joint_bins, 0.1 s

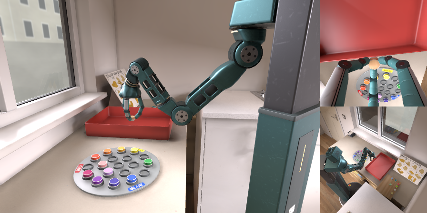R joints -50 38 108 -27 -111 -158, 416 330 937, 1 -1 -100, -98 -18 -1, 24, tips 0 -20 152, 19 11 152, -17 10 152. Torso joints 584. Base. Camera -394 735 1239, 79 -55 -27, -58 -82 -1

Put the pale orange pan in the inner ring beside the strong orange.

119 129 124 130 130 128 16 128 128 128 128 128 128 128 128 128 128 128 128 128
